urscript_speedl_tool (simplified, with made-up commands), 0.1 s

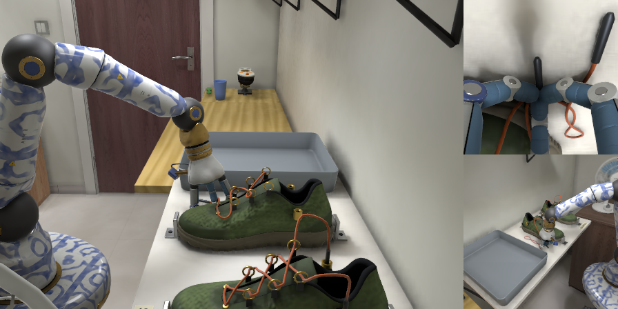R -28 487 836, 27 96 -11, 78 -15 61, 0, tips 0 -11 132, 5 3 133, -5 2 134. Base. Camera 1567, 0 37 93, 100 -1 0

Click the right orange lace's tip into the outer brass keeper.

speedl(in_tool([-0.005, 0.022, -0.084, 0.00, 0.00, 0.00]), a=5)
rq_move(255)
set_thumb([0.000, 0.000, 0.000])
set_index([0.000, 0.000, 0.000])
set_middle([0.000, 0.000, 0.000])
set_base([0.000, 0.000, 0.00])
